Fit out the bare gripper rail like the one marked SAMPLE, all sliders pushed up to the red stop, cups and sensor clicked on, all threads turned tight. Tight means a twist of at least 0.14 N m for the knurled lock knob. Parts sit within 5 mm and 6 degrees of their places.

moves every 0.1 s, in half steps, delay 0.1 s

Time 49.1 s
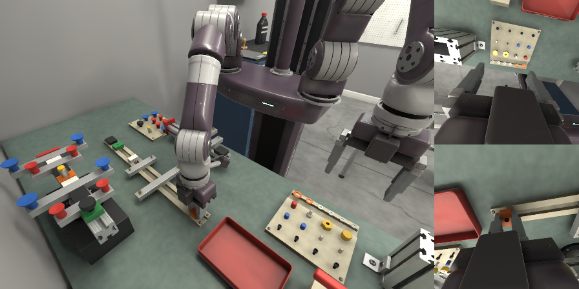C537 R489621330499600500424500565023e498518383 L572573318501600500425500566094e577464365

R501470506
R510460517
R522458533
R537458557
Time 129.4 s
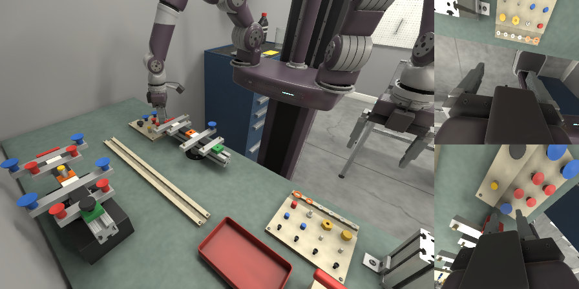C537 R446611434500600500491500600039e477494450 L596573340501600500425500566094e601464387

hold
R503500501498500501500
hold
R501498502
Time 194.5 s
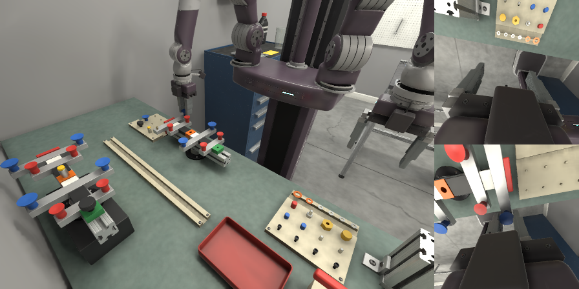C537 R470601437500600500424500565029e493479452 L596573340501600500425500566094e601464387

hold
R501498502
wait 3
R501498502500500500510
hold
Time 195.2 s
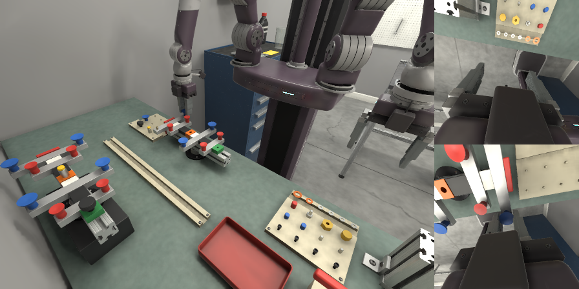C537 R470601437500600500424500565039e493479452 L596573340501600500425500566094e601464387

hold
hold
R501496502
R499482503
R491468508
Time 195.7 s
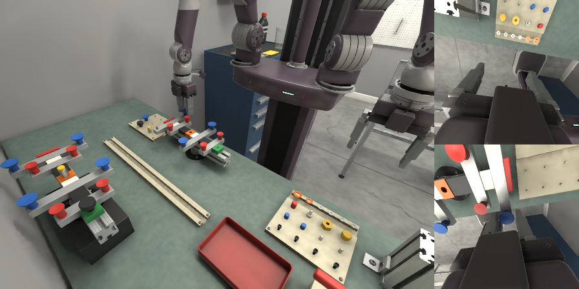C537 R469599437500600500424500565039e494478453 L596573340501600500425500566094e601465387

R465468519
R435478527500500500504
R410496537
R396514541
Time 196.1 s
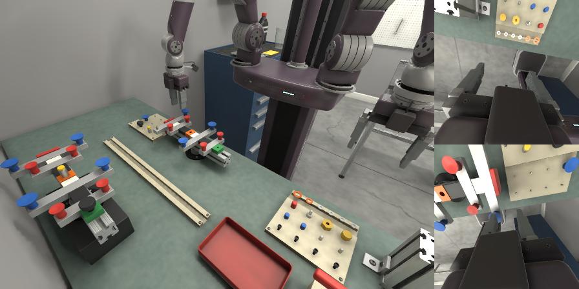C537 R457595442500600500424500565043e490478458 L596573340501600500425500566094e601465387

R396530544
R399538542
R401544541
R404546541
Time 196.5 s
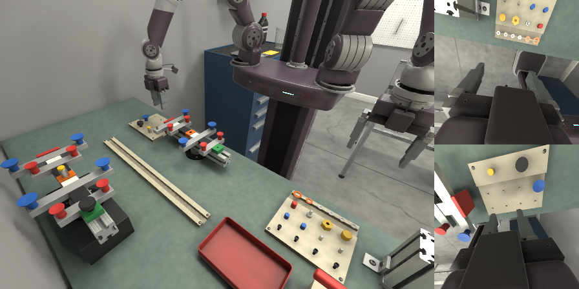C537 R436603451501600500424501565043e475489462 L596573340501600500425500566094e601464387

R415544537
R428538531
R450526521
R469514511
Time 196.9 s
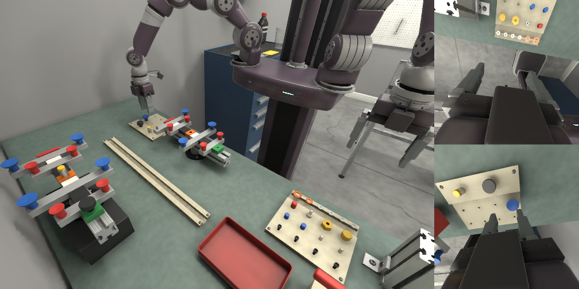C537 R420611457501600500424501565043e466501466 L595573340501600500425500566094e601464387

R487506505
hold
hold
hold
hold
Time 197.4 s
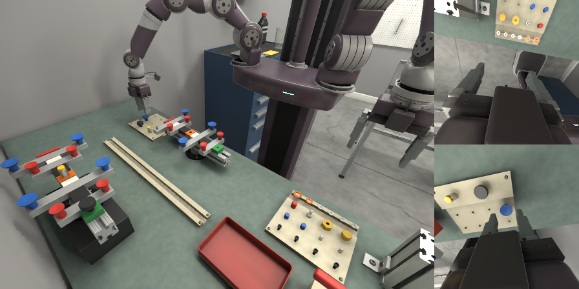C537 R418612458500600501424500565043e465503466 L596573340501600500425500566094e601464387

hold
R502498499
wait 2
R503500501
R503510501
R503522501
R503530501
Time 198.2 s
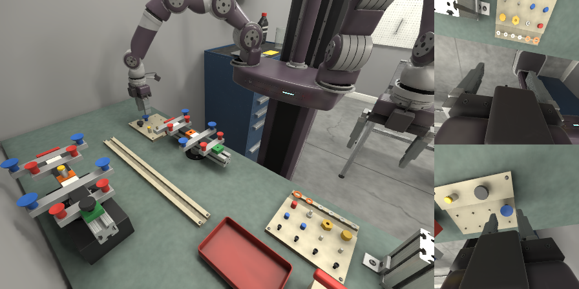C537 R419613458500600501424500565043e464505466 L596573340501600500425500566094e601464387

R501530502
R503524501
R500518500
R503512501
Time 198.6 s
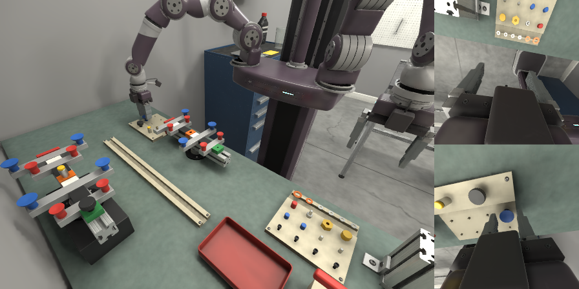C537 R419619458500600501424500565043e462509466 L595573340501600500425500566094e601464387

R503504501
hold
hold
R501498502500500500460
R501498502500500500460
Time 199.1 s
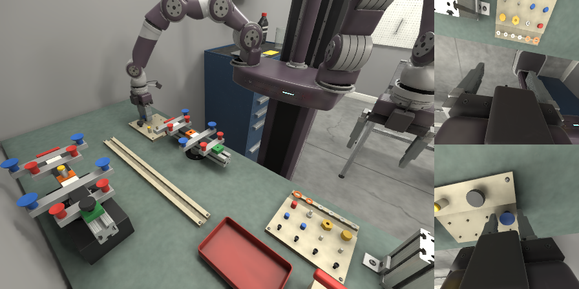C537 R419621457500600501424500565043e462510466 L596573340501600500425500566094e601464387

R501498502500500500460
R503498501500500500490
R502498499500500500490
R502498499500500500490
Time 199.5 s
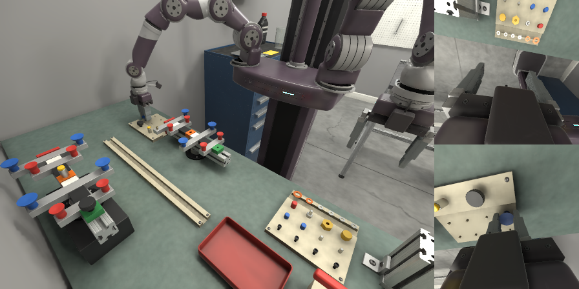C537 R419621457500600501424500565029e462510466 L596573340501600500425500566094e601464387

hold
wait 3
R501484502
R503468501
R510456489
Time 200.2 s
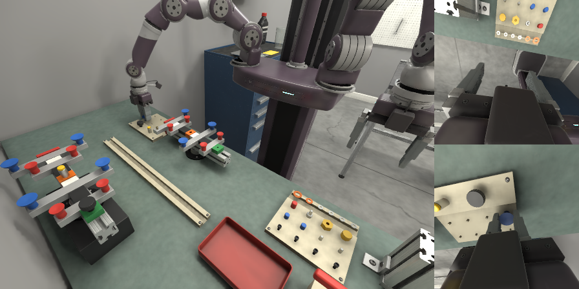C537 R419619457500600501424500565029e463507466 L595573340501600500425500566094e601464387

R517452474
R530446452
R542444433
R547444423
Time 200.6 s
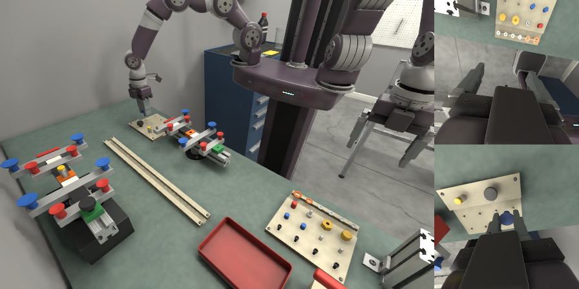C537 R423608450500600501424499565029e469498460 L595573340501600500425500566094e601464387

R550448419
R550452416
R551456414
R553462413
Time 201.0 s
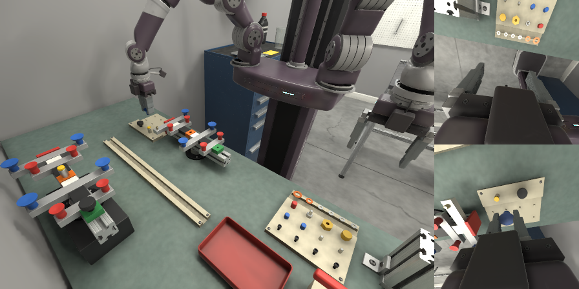C537 R433598432500600501424499565029e478490451 L596573340501600500425500566094e601464387

R553470413
R548480420
R540490434
R526500454
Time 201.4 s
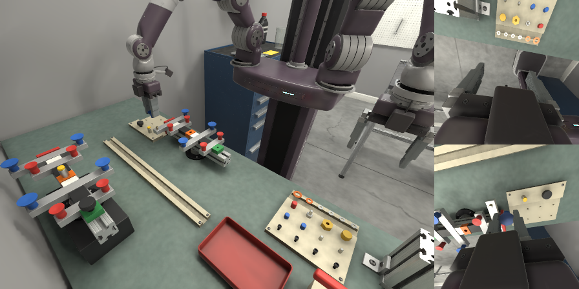C537 R443593415500600501424499565029e485488443 L596573340501600500425500566094e601464387

R517504474
R509504488
hold
R501498502
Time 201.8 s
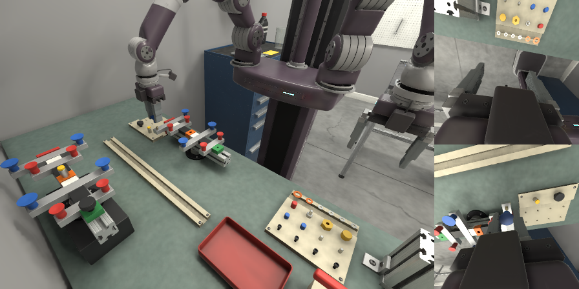C537 R446593409500600501424500565029e485489441 L596573340501600500425500566094e601464387

hold
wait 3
R499500503
hold
hold
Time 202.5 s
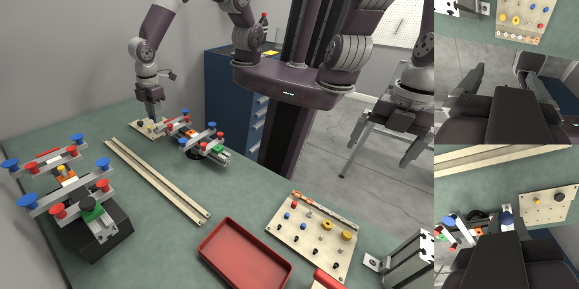C537 R446593409500600501424500565029e485489441 L596573340501600500425500566094e601464387

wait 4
R502506503
R502516503500502500500
R501522502
R500522500
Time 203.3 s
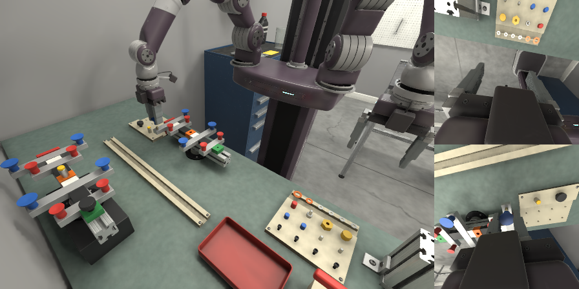C537 R446596409500600501424500565029e484490440 L596573340501600500425500566094e601464387

R501518502
R501512502
R501506502
hold
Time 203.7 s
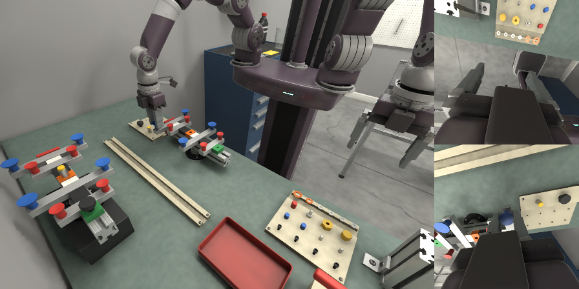C537 R446600409500600501424500565029e484492440 L596573340501600500425500566094e601464387

hold
hold
R501504502
R501508502
R501512502
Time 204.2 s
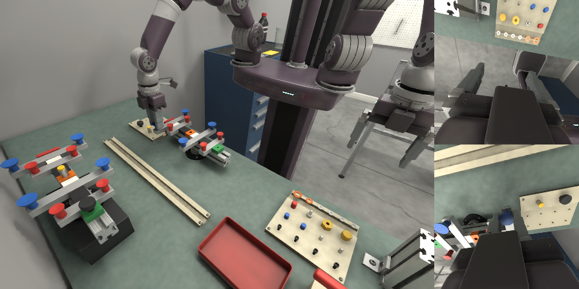C537 R446601409500600501424500565029e483493439 L596573340501600500425500566094e601464387

R501514502
R501518502
R502520503500500500500
hold
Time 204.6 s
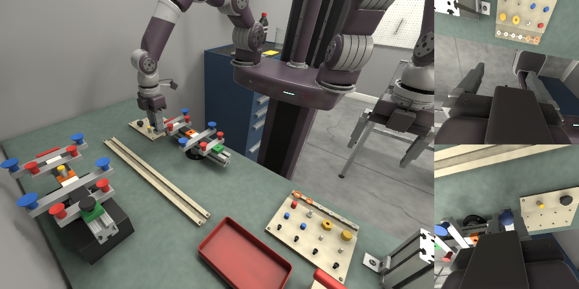C537 R446601409500600500424499565029e483494439 L596573340500600500425500566094e601464387

R502518503
R502510503
R502502503
R502496503
R502492503
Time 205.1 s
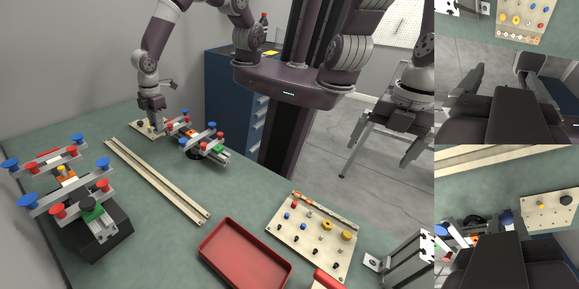C537 R446601409500600501424500565029e483493439 L596573340501600500425500566094e601465387

R502492503
hold
hold
hold
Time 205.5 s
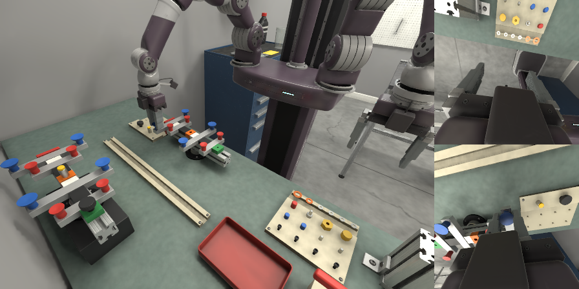C537 R446601409500600500424500566029e484493440 L596573340501600500425500566094e601464387

R501496502500500500510
hold
hold
hold
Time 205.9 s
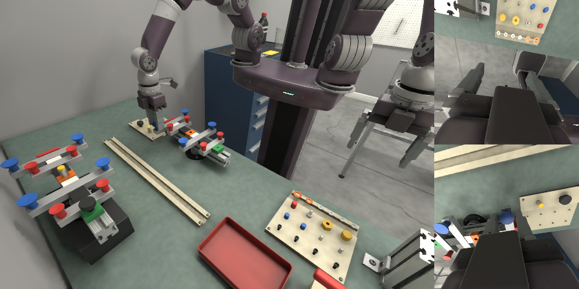C537 R446600409500600500424500566039e484492440 L596573340501600500425500566094e601464387

R501498502
R499486503
R495472508
R481470527
